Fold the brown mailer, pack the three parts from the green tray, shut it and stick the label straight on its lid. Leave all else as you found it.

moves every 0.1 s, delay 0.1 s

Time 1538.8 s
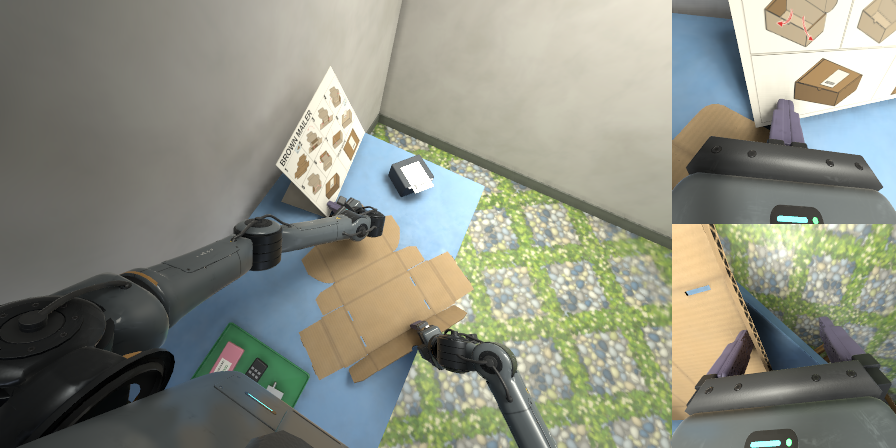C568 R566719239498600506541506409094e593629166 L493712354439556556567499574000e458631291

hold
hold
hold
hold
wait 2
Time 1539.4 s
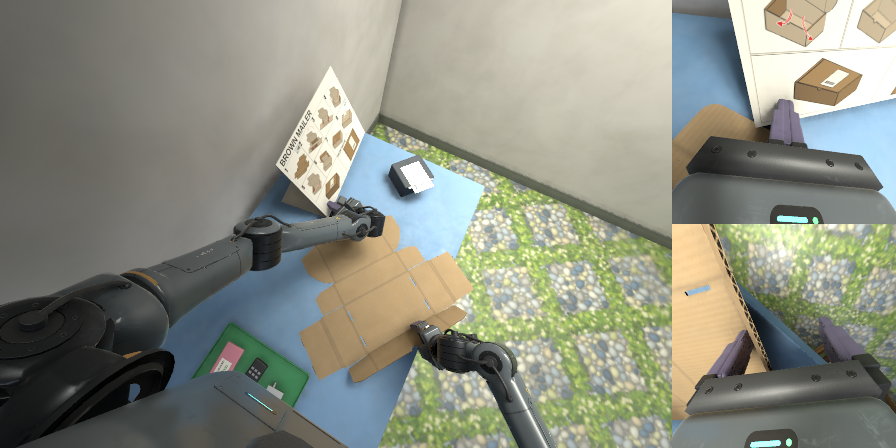C568 R566719239498600506542506409094e593629166 L493712354439556556567499574000e458631291

hold
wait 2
R504513484 L493504500
R503512486 L494503498
R501512488 L496503496
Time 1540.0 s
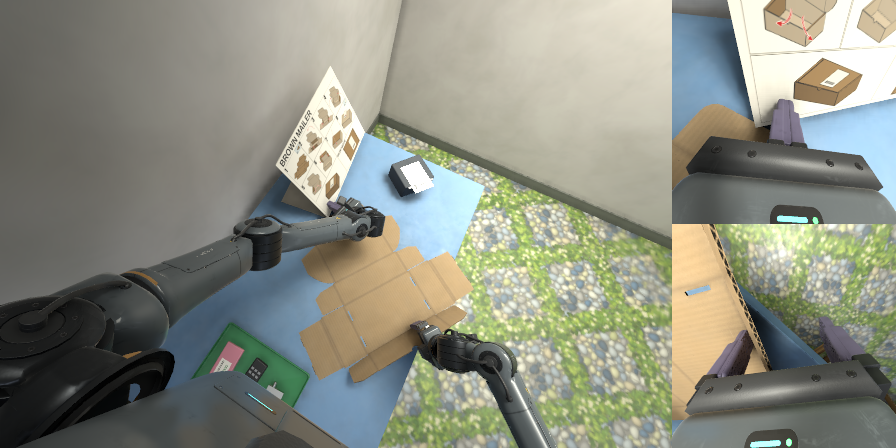C568 R566719239499600506542506409094e593629166 L493711353439556556567499574000e458631291

R500512489 L497502494
R499512490 L499502494
L500502494
L499502491
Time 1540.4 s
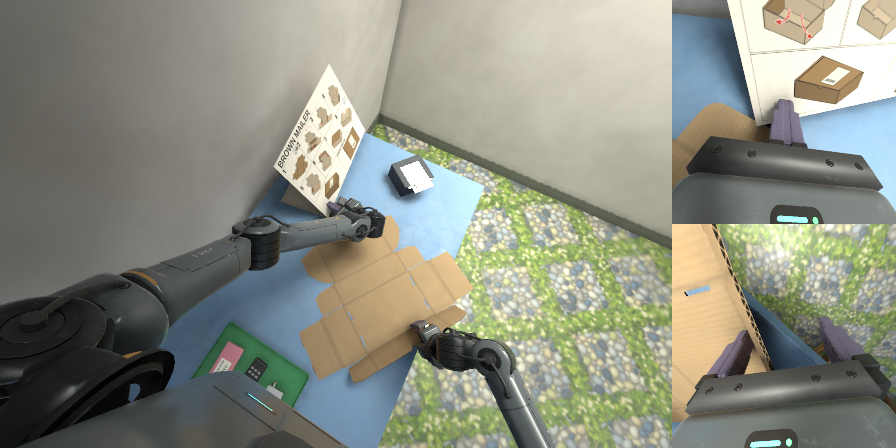C568 R566719239499600504542504409094e592630168 L493711352439556556567499574000e457631291

L498502488
L497503485
L496504484
L495504489
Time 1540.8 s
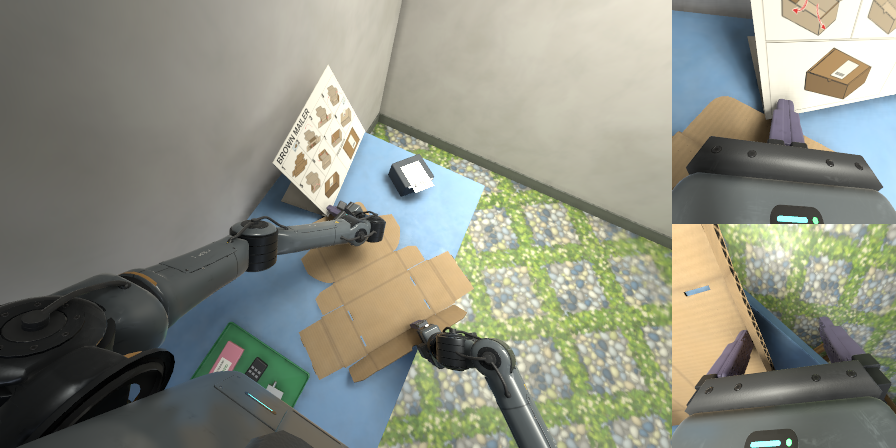C568 R566718241499600504542504409094e592630170 L492711350439556556567499574000e454632292

L496503496
R499512491494501498500 L497502500
L496502500
L496502500
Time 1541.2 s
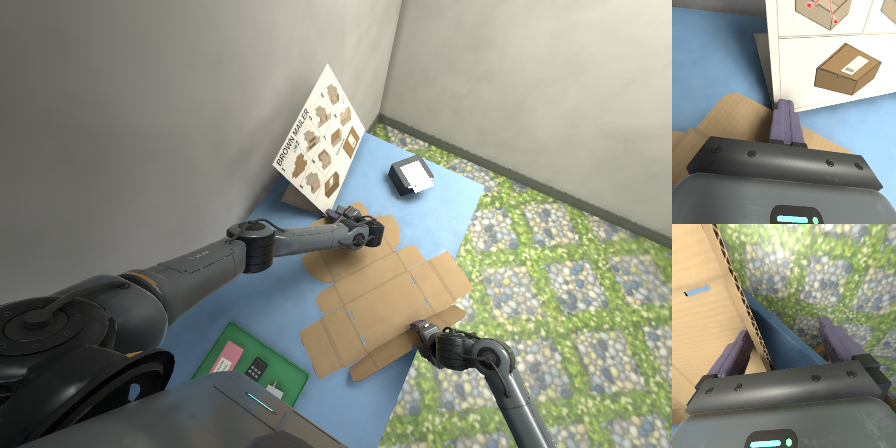C568 R566718241499600504542504409094e592630170 L491712347439556556567499574000e452633291

hold
hold
hold
hold
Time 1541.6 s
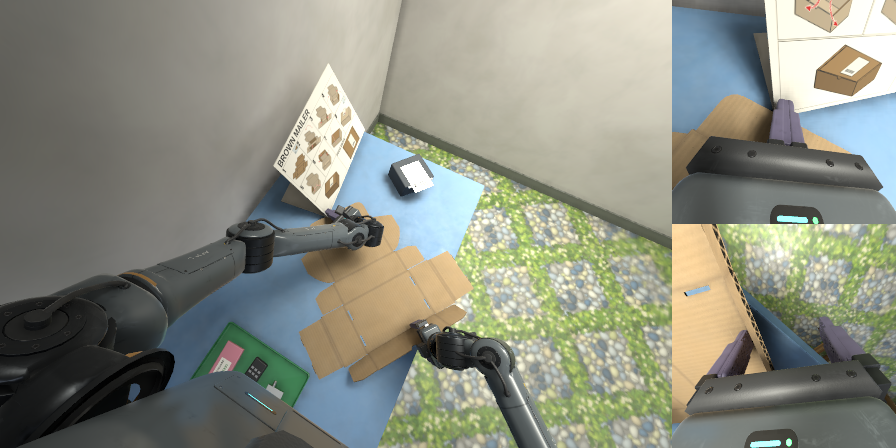C568 R566718241499600504541504409094e592630170 L491712347439556556567499574000e452633291

hold
hold
hold
hold
hold
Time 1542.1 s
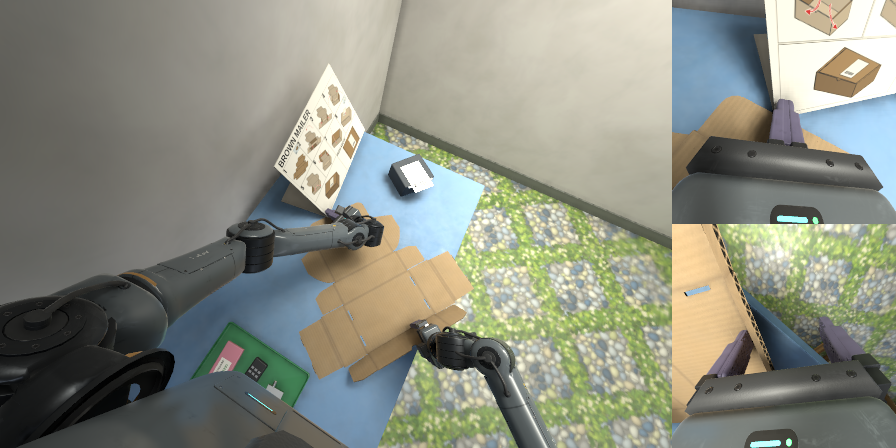C568 R566718241499600504541504409094e592630170 L491712348439556556567499574000e452633291

hold
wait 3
R500513490
L496503500
L496503501
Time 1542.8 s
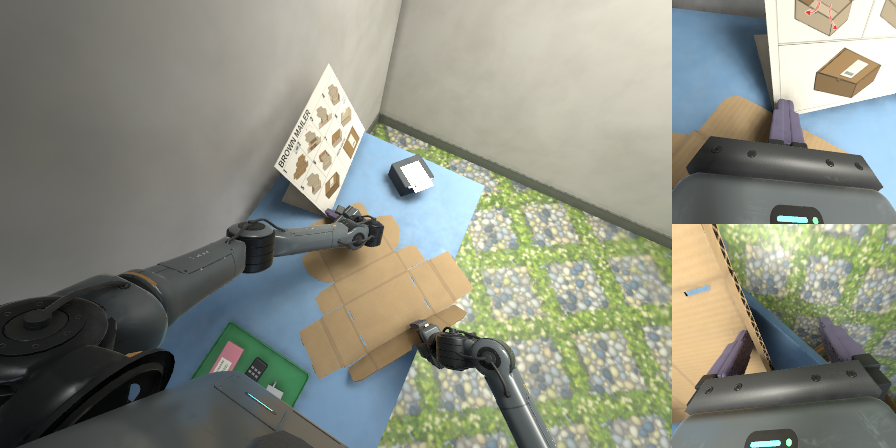C568 R566718241499600504541504409094e592630170 L491712348439556556567499574000e452633291

R500512489 L495503501
R501512488 L494503502
L493503503
R502512487 L492503504
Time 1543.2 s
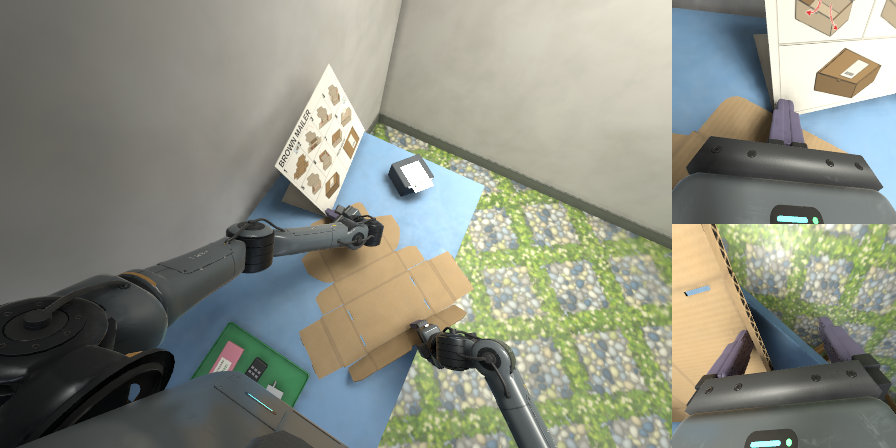C568 R566718241499600504541504409094e592630169 L491712348439556556567499574000e452633292

L491503505
R502511486 L490504506
R503511485 L489504506
L488504507
L487504508
